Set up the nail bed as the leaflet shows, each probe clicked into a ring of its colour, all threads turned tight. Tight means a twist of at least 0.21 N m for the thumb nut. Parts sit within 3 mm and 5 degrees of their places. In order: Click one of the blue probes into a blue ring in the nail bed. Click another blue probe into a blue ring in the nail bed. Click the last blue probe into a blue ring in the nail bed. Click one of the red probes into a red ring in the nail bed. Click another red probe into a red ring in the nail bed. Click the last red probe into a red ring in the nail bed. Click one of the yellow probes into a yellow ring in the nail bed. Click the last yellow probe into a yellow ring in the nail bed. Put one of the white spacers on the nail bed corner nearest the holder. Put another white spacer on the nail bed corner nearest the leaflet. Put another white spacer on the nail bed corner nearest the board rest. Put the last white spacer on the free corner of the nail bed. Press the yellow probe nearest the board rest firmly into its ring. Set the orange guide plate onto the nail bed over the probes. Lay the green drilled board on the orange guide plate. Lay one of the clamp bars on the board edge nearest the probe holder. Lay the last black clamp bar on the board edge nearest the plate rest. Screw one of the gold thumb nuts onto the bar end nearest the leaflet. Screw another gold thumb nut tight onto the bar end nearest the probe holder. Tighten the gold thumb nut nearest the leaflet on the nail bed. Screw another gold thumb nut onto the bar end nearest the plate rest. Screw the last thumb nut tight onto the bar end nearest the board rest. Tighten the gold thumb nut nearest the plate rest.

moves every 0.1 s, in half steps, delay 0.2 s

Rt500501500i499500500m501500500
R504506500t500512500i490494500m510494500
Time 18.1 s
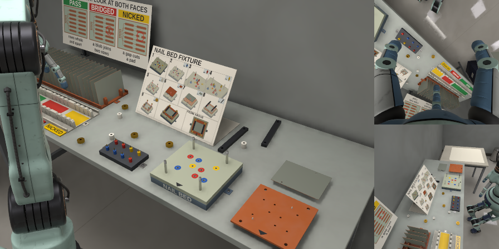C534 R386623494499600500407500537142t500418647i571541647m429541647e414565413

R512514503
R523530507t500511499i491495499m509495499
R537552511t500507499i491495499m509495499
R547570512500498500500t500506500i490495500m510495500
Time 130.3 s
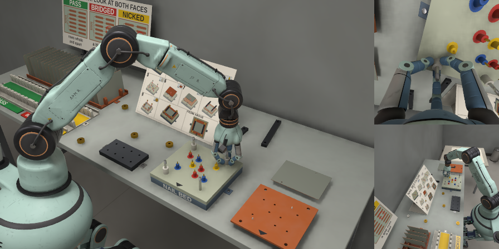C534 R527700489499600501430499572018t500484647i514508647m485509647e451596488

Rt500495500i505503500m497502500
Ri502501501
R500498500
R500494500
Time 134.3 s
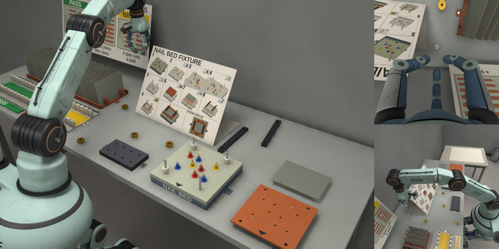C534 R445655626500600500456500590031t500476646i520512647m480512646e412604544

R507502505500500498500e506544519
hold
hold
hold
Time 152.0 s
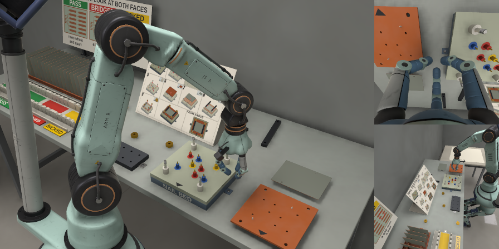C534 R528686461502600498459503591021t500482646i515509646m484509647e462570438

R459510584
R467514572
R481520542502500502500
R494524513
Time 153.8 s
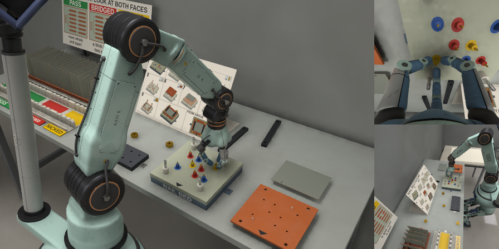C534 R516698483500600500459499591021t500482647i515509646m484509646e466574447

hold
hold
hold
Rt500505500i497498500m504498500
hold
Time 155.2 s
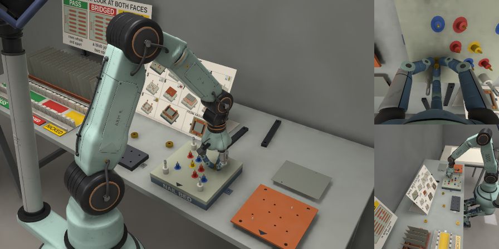C534 R517701483500600501459499591009t500488647i511506647m489506647e467575448

Rm520487486
R500498500
R500496500t500512494i487492492m514490491
R500494500
Ri485491490m515490490
Rt500515492i483490489m517489488
Rt500516491i481489487m519488487
Rt500517490i480488486m520487486
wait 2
R500504500
R500512500
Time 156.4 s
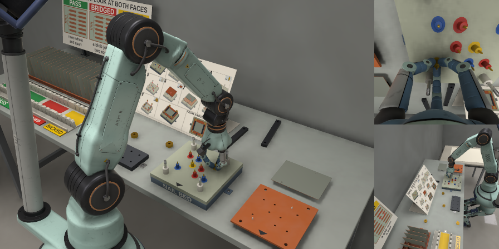C534 R517701483500600500459499591006t500489646i510506646m491506646e467575448

R500518500
R498522500
R498520500
R500514500
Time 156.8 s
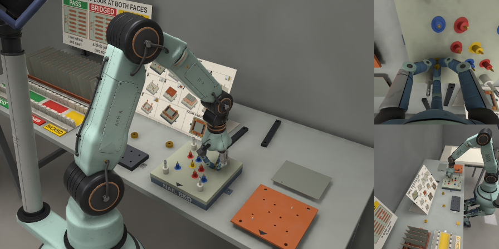C534 R517701483500600501459499591006t500490646i510506646m491506646e468575449

R500506500
R498498500
R498496500
Rt500515492i484490489m517490488
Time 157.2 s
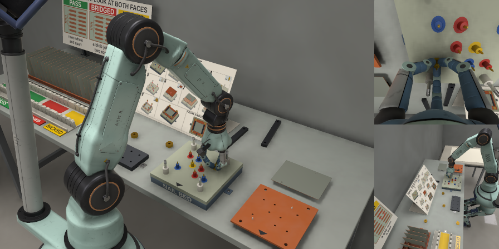C534 R517701483500600501459499591006t500489646i509506646m491506646e468575448

Rt500516491i482489487m520489486
Rt500517491i481489487m520488486
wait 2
R500498500t500509496i490494494m511493494
Rt500500499i500499500m501500500
Rt500498500i502501500m498501500
Rt500496500i503502500m497502500
Rt500495499i505503499m495503499
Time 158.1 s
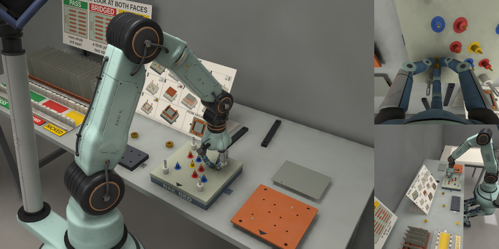C534 R517701483500600501459499591009t500488647i511506646m490507647e467575448

Rt500495500i505503500m495502500
Ri503502500
Ri501501501
hold
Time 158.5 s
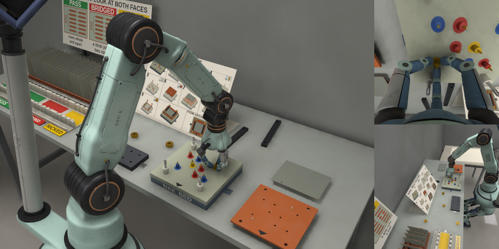C534 R517700483500600501459499591019t500483646i515509646m485509646e467575448

hold
R500492500
R500476500
R500466500
R500468500
R500476500
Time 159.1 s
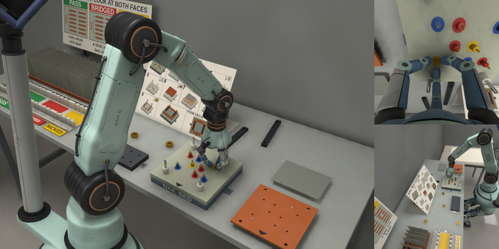C534 R517698483500600501459499591021t500482647i516509647m484509647e466574447

hold
hold
hold
R502488500500518500500t500488500i511506500m490506500
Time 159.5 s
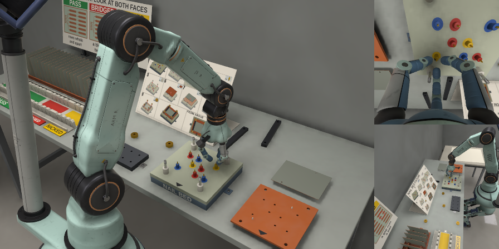C534 R516693483500600501458499591021t500482647i516509647m484509647e463573445

R502474500498538500500t500476500i521512500m480512500
R500462498496556500500t500466500i530517500m471517500
R503458494496568500500t500463500i534519500m466520500
R507458491494574499500t500461499i535520499m463521499
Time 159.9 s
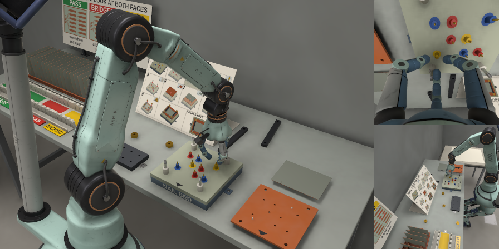C534 R517690483500600500471500596039t500471647i523514647m477513647e462572444

R510464487492574501500t500473500i528516499m471517499
R510470485490572503500m482510499
R512476481489570505500t500491499
R515482476491568505500t500495499i502501500
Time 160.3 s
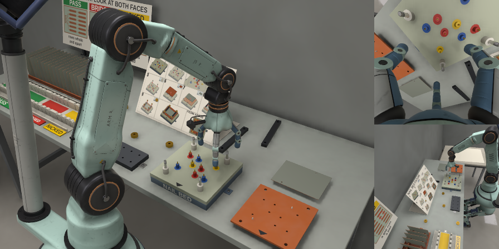C534 R518682481499600496524504597132t500426647i563537647m436537647e459571442

R520486472491568507500t500497499
R520490468491566509500
R523496465491566511500
R525502463492562513500
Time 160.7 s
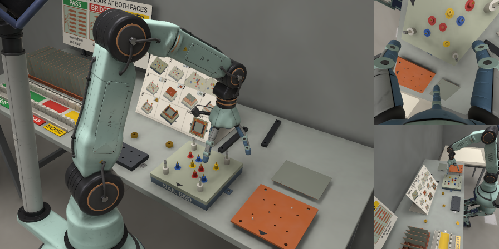C534 R521677476491599491569513572142t500417646i571541647m429541647e462571442

R527506459492560515500
R528508455494558517500
R528510453496558518500
R528512453498556518500
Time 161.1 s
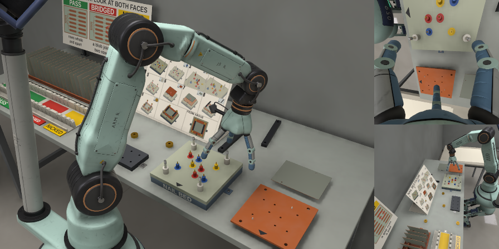C534 R526677468477597493592525531142t500417646i571541647m429541647e470574443

R528514451500556518500
R528512451502554518500
R528512453504552519500
R528512451507550521500
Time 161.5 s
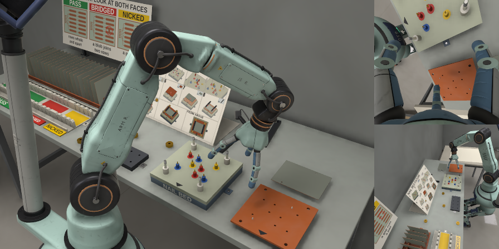C534 R531679458462592505592538489142t500417646i571541647m429541647e481579440

R528512451510548519500
R526514451510546519500
R526514451512544520500
R526514451514544518500
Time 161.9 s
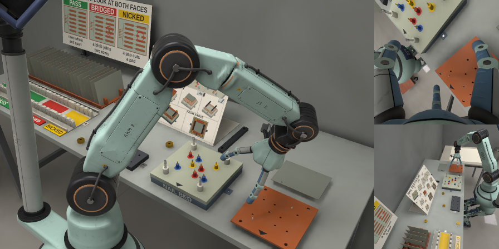C534 R537682448454585526575552459142t500417646i571541647m429541647e491584433

R528512451516542516500
R526512451518540516500
R526514451520538515500
R524514453523536513500
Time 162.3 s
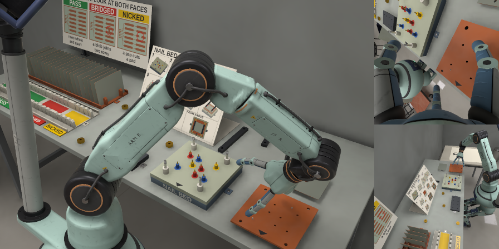C534 R543684438456575550550567444142t500417646i571541647m429541647e500590422

R524514453523532513500
R524514453525530513500
R526514453525530511500
R526516453527528509500
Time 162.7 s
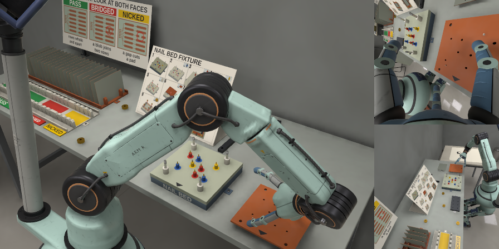C534 R549686427465560572527580446142t500417646i571541647m429541647e507597410

R524516455527524507500
R524516457527520507500
R523518459529518508500
R519526464532516506500
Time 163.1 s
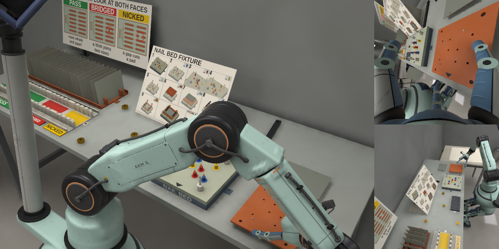C534 R555689418477542588510591460142t500417646i571541647m429541647e512608397

R513532475530512504500
R508534487518506502500
R502530496
R500518502502500500500
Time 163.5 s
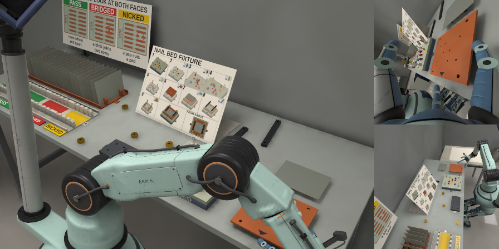C534 R560694410486520597503598480142t500417646i571541647m429541647e516622386

hold
hold
hold
Rt500502500
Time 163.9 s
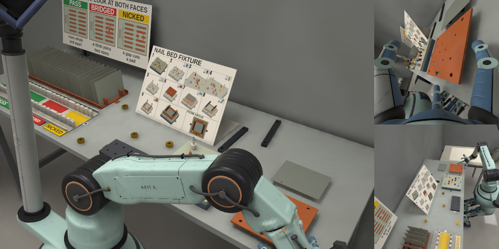C534 R560698410487517598502599483142t500417646i571541647m429541647e518627385

Rt500516506
hold
Rt500516505
Rt500517504
Rt500517503
